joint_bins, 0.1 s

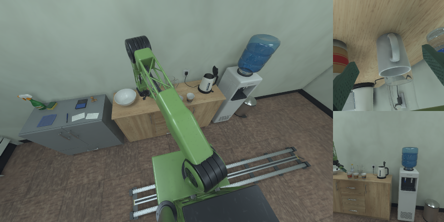R joints -17 67 100 89 -36 -22, 915 111 908, 36 -51 -78, 82 57 0, 104. Torso joints 926. Base. Camera 11 179 1838, 58 -13 -81, -22 -98 0

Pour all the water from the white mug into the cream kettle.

131 132 125 122 125 130 255 128 128 128 128
